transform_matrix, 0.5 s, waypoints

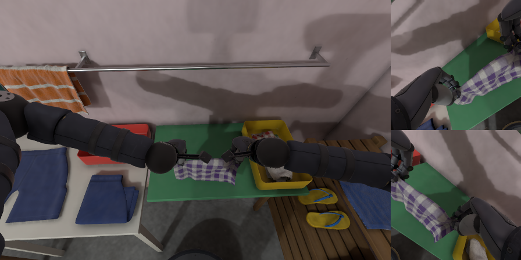R 450 -140 978, -3 6 -100, 99 15 -2, 0, tips 16 42 124, 22 54 126, 3 52 126, -12 49 120, -28 52 109. L 441 47 978, -2 -6 -100, -100 5 2, 0, tips 15 -43 123, 22 -55 126, 4 -55 125, -12 -50 121, -28 -52 109. Base. Head 0 50. Camera 127 0 1529, 64 0 -77, 0 -100 0
right matrix: -0.149 0.988 -0.029 0.450 0.987 0.150 0.057 -0.140 0.061 -0.020 -0.998 0.978; gripper: 0.000; thumb: 0.016 0.042 0.124; index: 0.022 0.054 0.126; middle: 0.003 0.052 0.126; ring: -0.012 0.049 0.120; little: -0.028 0.052 0.109
left matrix: -0.051 -0.998 -0.023 0.441 -0.997 0.052 -0.062 0.047 0.063 0.020 -0.998 0.978; gripper: 0.000; thumb: 0.015 -0.043 0.123; index: 0.022 -0.055 0.126; middle: 0.004 -0.055 0.125; ring: -0.012 -0.050 0.121; little: -0.028 -0.052 0.109
base: 0.000 0.000 0.000
head: 0.000 0.874

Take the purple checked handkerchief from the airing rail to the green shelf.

right matrix: -0.046 0.858 -0.512 0.542 0.991 0.102 0.081 -0.137 0.122 -0.504 -0.855 0.855; thumb: 0.017 0.057 0.118; index: 0.020 0.043 0.122; middle: 0.004 0.047 0.123; little: -0.028 0.051 0.109
left matrix: 0.046 -0.863 -0.502 0.533 -0.992 0.021 -0.127 0.052 0.120 0.504 -0.855 0.855; thumb: 0.017 -0.056 0.118; index: 0.021 -0.045 0.121; middle: 0.004 -0.051 0.124
head: 0.002 0.874
